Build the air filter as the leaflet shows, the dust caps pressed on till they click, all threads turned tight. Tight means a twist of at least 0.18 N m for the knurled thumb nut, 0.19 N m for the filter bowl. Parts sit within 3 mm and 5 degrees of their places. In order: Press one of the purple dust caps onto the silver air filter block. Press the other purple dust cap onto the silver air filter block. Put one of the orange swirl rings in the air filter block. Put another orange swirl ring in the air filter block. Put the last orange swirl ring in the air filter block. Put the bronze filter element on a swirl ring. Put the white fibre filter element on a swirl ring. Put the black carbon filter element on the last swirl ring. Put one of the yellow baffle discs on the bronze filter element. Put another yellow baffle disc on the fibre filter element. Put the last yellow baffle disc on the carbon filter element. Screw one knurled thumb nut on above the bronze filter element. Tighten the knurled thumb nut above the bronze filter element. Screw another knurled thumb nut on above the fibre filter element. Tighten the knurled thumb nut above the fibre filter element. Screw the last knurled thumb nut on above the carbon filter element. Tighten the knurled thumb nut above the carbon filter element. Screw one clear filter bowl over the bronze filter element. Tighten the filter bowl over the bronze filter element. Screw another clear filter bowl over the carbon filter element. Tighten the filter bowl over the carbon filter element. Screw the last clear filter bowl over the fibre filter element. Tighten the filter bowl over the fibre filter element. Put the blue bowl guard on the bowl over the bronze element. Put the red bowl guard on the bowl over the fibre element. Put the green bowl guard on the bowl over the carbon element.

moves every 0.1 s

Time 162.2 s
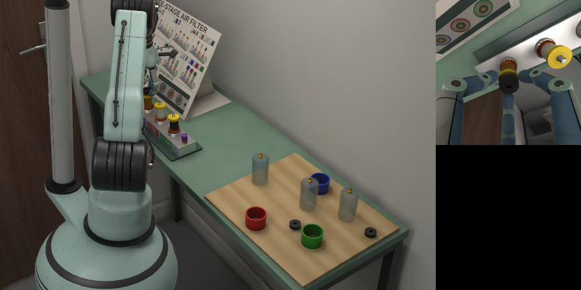C536 R445756679500600500461500408035t500475647i522512646m478512646e452655601

R500500500500467500500
hold
R500500500500498500500
hold
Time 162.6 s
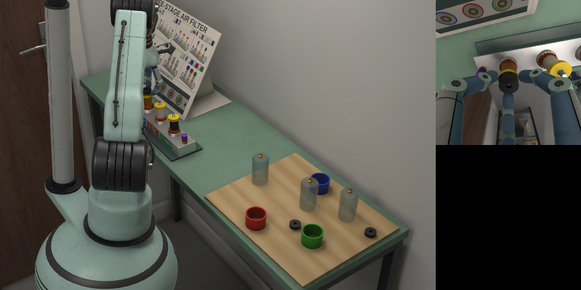C536 R445756679500600500489500401035t500475647i522512646m478512646e452655601

Rt500505500i496498500m504498500
hold
Rt500505500
Rt500505500i496498500m504498500
Rt500501500i496498500m504498500
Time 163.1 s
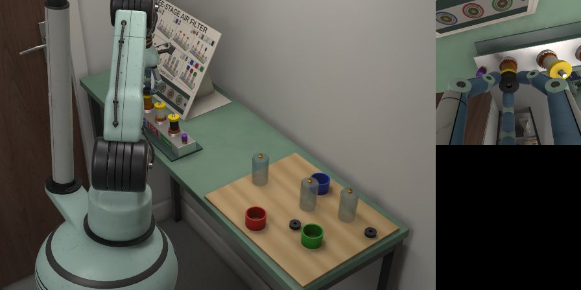C536 R445756679500600500489500401026t500480647i519510647m482510647e452655601

Rt500503499i498499499m502499499
Rt500508497i492495496m508495496
Rt500513494i486492492m514492492
R500500500500504500500t500514493i484491491m516491491
R500500500500523500500
R500500500500544500500t500512494i485492492
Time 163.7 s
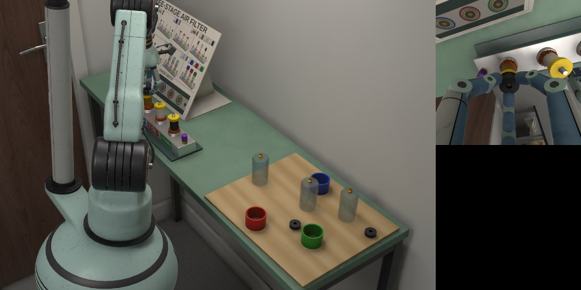C536 R445756679500600500475500403023t500482646i518509646m483511646e452655601

R500500500500554500500t500510496i487494494m512491494
R500500500500556499500t500511495i485494493m513490493
R499500500500556499500i484494492m514489492
R499500500500556499500t500512494
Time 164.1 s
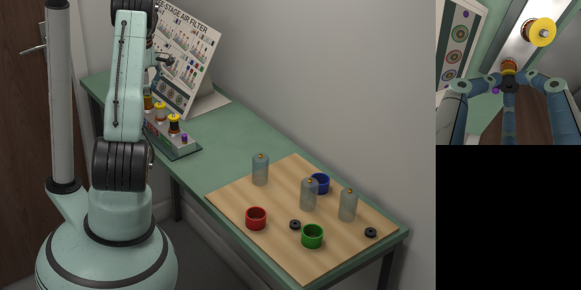C536 R445756679500600500412500452023t500481646i518509646m484511646e452655601

R499500500500556500500i483494492
R499500500500555500500
R499500501500555499500
R499500501500556499500
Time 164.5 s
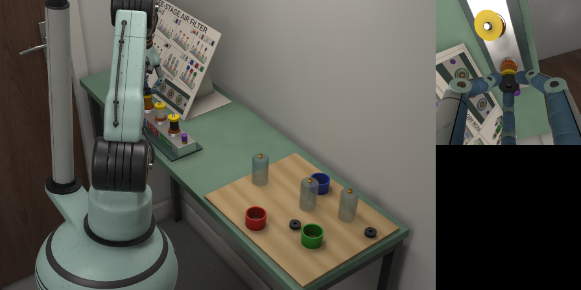C536 R445756679500600500406500534023t500481646i518509646m483510646e452655601

R499500501500556500500
R500500501500556500500
R500500501500556499500i484496493m513490493
R500500501500556499500
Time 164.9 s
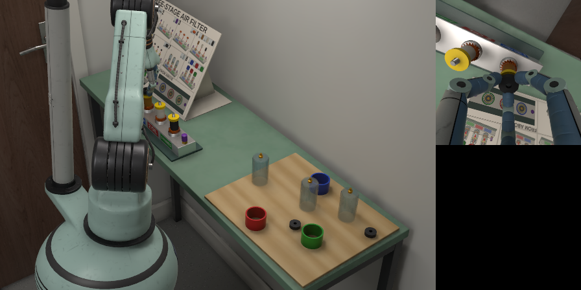C536 R445756678500600500462500592023t500481646i518509646m483509646e452655601

R500500501501556500500
R500500501501555500500
R500500501500555499500
R501500502500556499500
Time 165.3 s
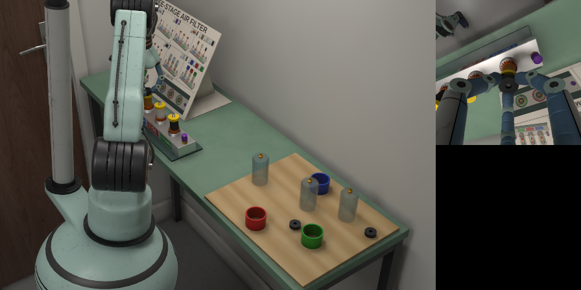C536 R445756679500600500543500590023t500481646i517509646m482509646e452655601

R501500501500555500500
R501500501500555500500m515491492
R501500501500555499500
R501500500500556499500
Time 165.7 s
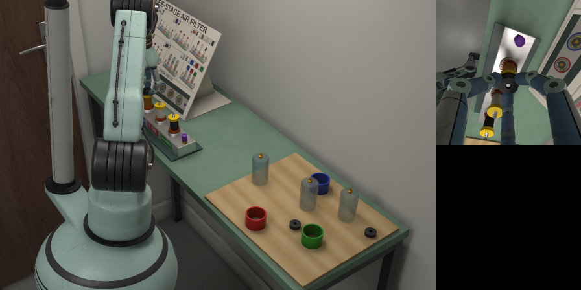C536 R445756679500600500592500539023t500481646i517509646m482509646e452655602

R501500500500556499500
R501500500500556500500
R501500500501555499500
R500500500500556499500
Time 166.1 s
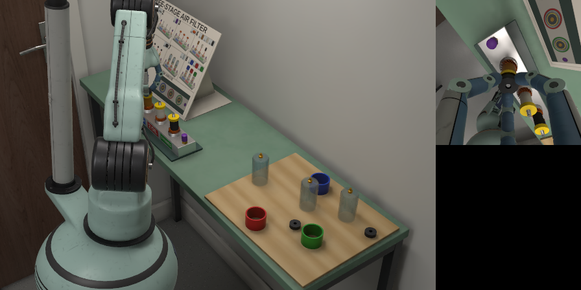C536 R445756679500600500586500449023t500481646i516509646m482509646e452655601

R500500500500556499500
R500500500500552500500
R500500500500532500500
R500500500500512500500
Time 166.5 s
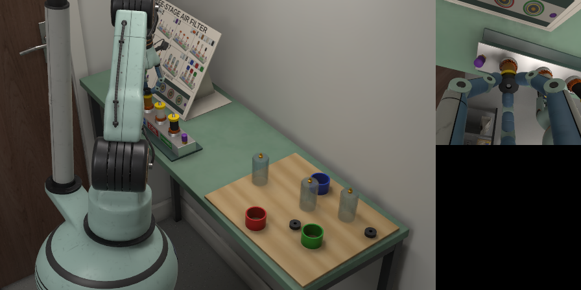C536 R445757679500600500533500405023t500481646i516510646m482509646e452655602

hold
hold
Rt500509496i489495495m512493494
R500500500500497500500t500503499i496498499m504497499
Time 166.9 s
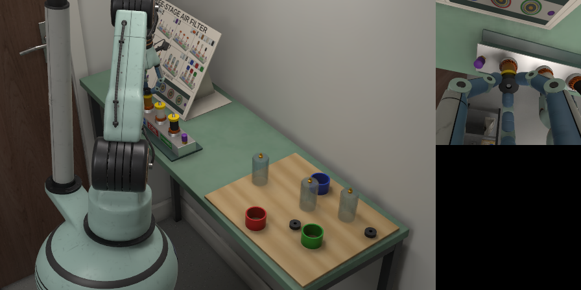C536 R445757679500600500532500405023t500481646i517510646m482510646e452655602

R500500500500489500500t500499500i501501500m499500500
R500500500500479500500t500497500i503502500m497502500
R500500500500464500500t500497500i503501500m497502500
R500500500500450500500
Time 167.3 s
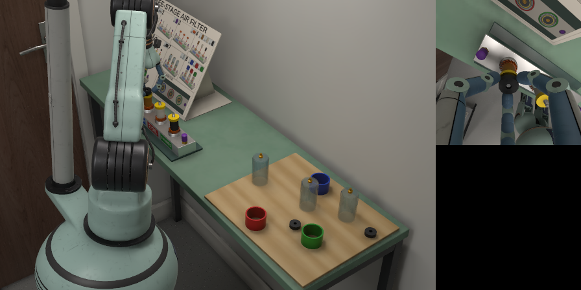C536 R445756679500600500568500426030t500478646i519511646m478511647e452655602

R500500500500445501500m499501500
R500500500500443501500t500498500
R500500500500443501500i502501500m500501500
R500500500500442501500t500498500m500501500
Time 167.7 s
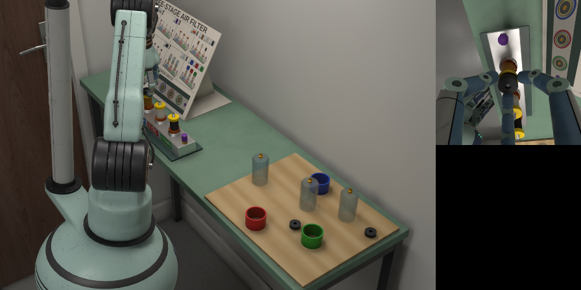C536 R445756679500600500600500503033t500476646i521512646m478512647e452655602

R500500500500443500500m500501500
R500500500500443500500
R500500500500444501500
R500500500500443501500
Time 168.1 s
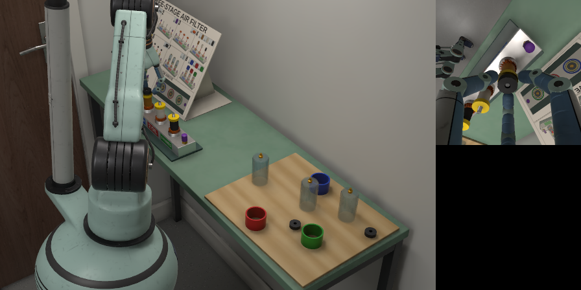C536 R445756679500600500571500570034t500475647i522512646m478512647e452655601

R500500500500442501500
R500500500500442500500
R500500500500444500500
R500500500500443501500
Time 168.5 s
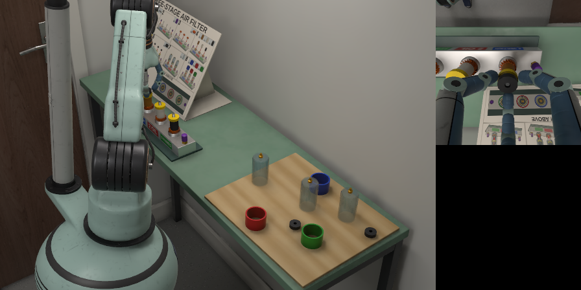C536 R445756679500600500483500598034t500475647i522512646m478512647e452655601

R500500500500443501500
R500500500500442500500
R500500500500443500500
R500500500500446500500
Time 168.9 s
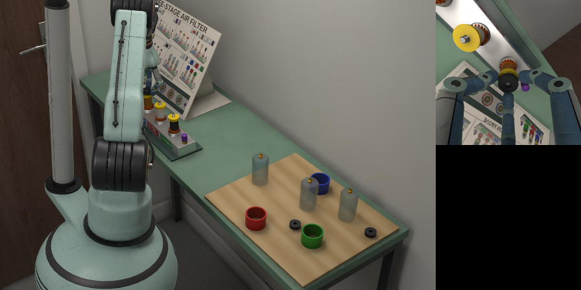C536 R445756679500600500414500551034t500475647i522512646m478512647e452655601

R500500500500467500500
R500500500500488500500
hold
hold
Rt500505500i497498500m504498500
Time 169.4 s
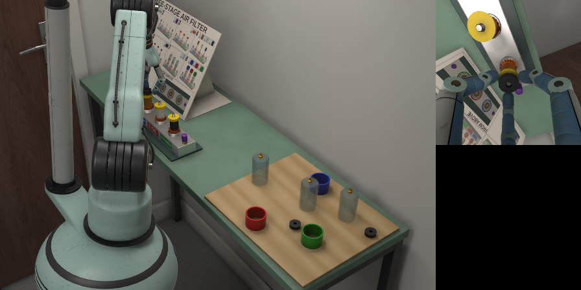C536 R445756679500600500406500533034t500475647i522512646m478512647e452655601

hold
Rt500505500i497498500m504498500
Rt500500499i496498500m505497500
Rt500499500i501500500
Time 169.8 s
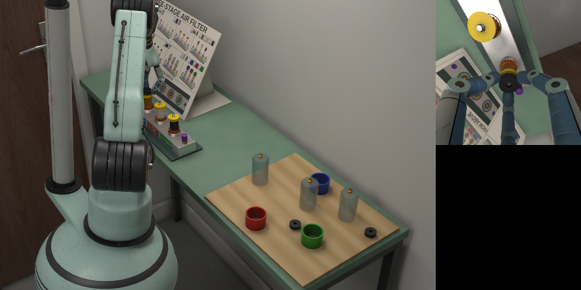C536 R445756679500600500406500534027t500478647i519511647m482510647e452655601

Rm505497500
Rt500507498i492496497m508496496
Rt500513495i485492493m514492492
R500500499500503500500t500509496i489494495m510495494
R500500499500522500500t500509496i488494494m511494493
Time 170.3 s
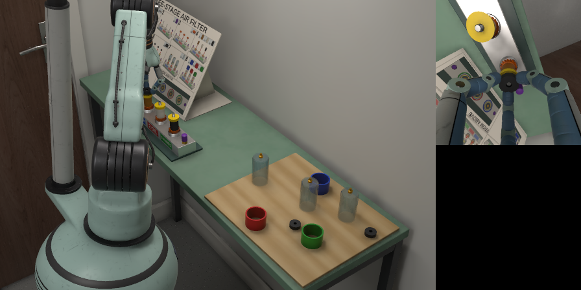C536 R445756679500600500408500539023t500480646i518510646m484509646e452655601

R500500499500543500500t500510495i486492493m514493492
R500500500500553499500t500512495i484491492m516491491
R499500500500554499500t500514494i482490491m518490490
R499500500500555500500t500515493i480489489m520489488
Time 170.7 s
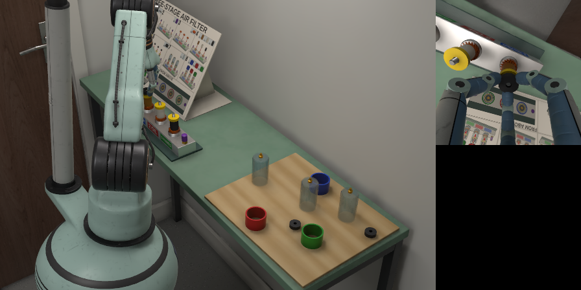C536 R445757679500600500462500593023t500480646i517510646m484508646e452655601

R499500500500555500500t500516492m521490487
R499500500500554500500
R499500500500555500500i481488489
R499499501500555499500
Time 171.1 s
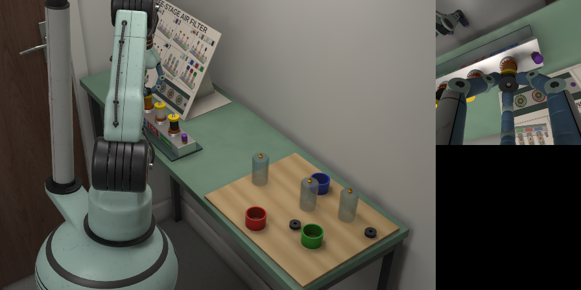C536 R445757679500600500541500591022t500480646i517510646m484508646e452655601

R499499501500555499500
R499500501501554500500
R499499502501554500500
R499499502500555499500i479490489m520489488
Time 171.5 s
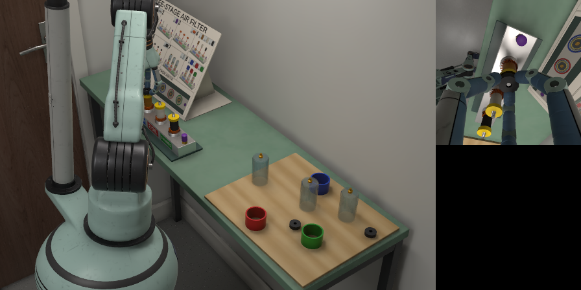C536 R445757678500600500590500543023t500480646i519508646m486510646e452655601

R499500502500555499500
R500499501500554499500i477496489m517483488
R500499501501555500500t500515493i476498489m516481488
R500499502501555500500i475500489m515479488
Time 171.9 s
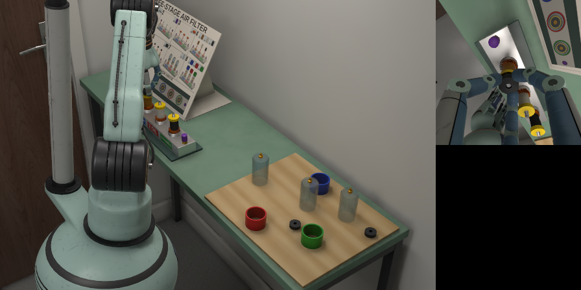C536 R445757679500600500589500455022t500481645i520503645m488515646e452655601

R501499501500552499500i474502489m513477488
R501499501500533499500
R500499500500512500500i474505489m511473488
Ri475506490m510471487
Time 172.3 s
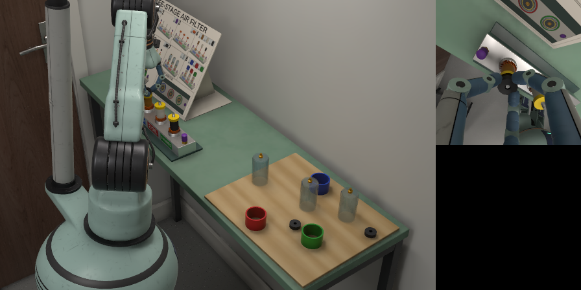C536 R445757679500600500565500424021t500481646i515506645m488517646e452655602

hold
R498500499500503500500t500516492i480503491m510470487
R498500499500516500500
R498500499500527500500i480504491
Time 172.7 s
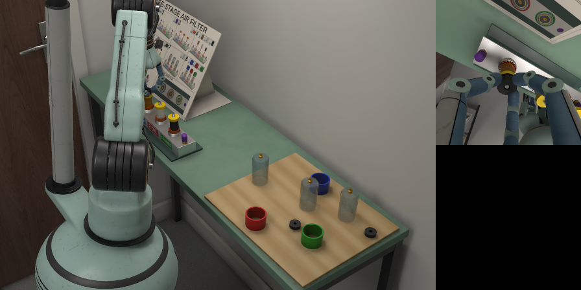C536 R446757679500600500552500415021t500481646i514507644m488517646e452655601

R498499499500520500500
R497499500
R497500500500502500500i481505493m510470487
hold
Rt500513494i487500495m510477490
Rt500504498i495501498m504494497
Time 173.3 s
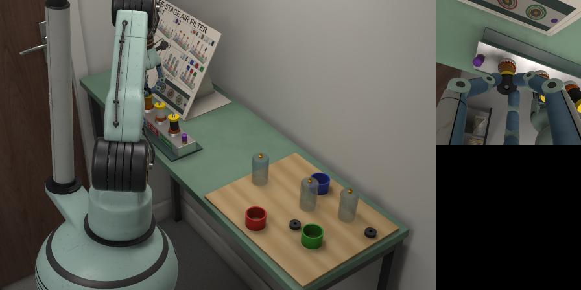C536 R446757679500600500542500409021t500481646i514507645m489517646e452655601

R497499500t500499500i501501500m499500500
Rt500497500i502502500m496501500
Rt500495500i503503499m494501500
Rt500493500i505505500m489499500
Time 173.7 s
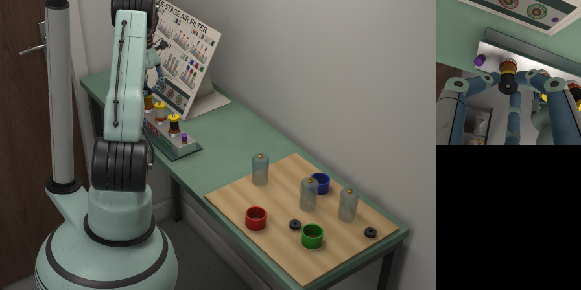C536 R445756679500600500541500409026t500479646i518508645m488520646e452655601

Rt500496501i506506501m489497501
Rt500498501i505505502m492495501
Ri502502502m497496501
Rm499497500
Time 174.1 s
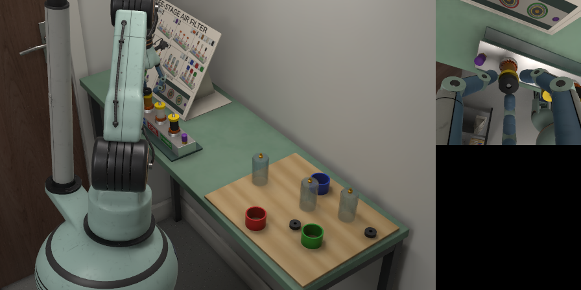C536 R445756679500600500541500409039t500474647i524514646m477515647e452655601

R500499500
R500493500t500499500
R501486498500499500500
R508483490500496500500
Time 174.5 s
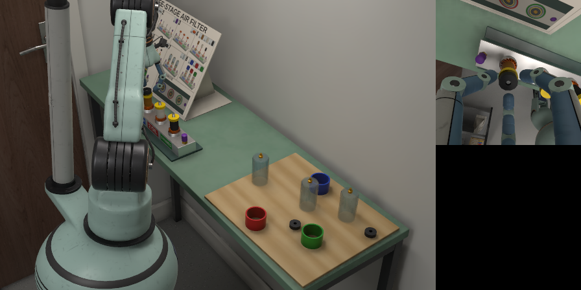C536 R445753679500600500542500409038t500473647i523513647m477514646e452654600

R517482480500492500500
R526487469500488500500
R532492461500485500500
R534496457499482500500
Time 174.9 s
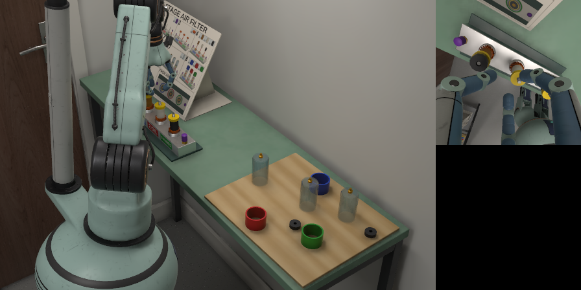C536 R454748668500600501554501416038t500473647i523513647m477514646e457644589

R535498457499480500500
R535500457499479500500
R535500457499478500500
R534500458499477500500
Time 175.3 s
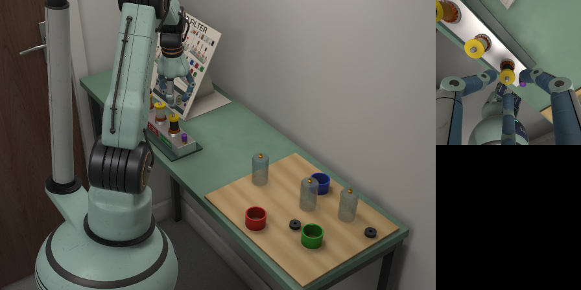C536 R471748647500600500579501439038t500473647i523513647m477514646e463636576

R535500457500475500500
R535499457500473500500
R535499457499472500500
R535500457499472500500
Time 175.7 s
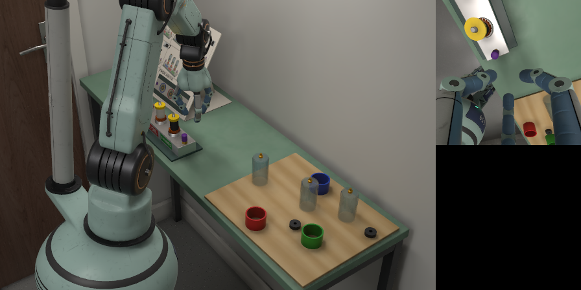C536 R486747629499600501597501474038t500473647i523513647m477514646e466631563

R535500457499472499500
R535500457499472499500
R535500457500471500500
R535500458500472500500
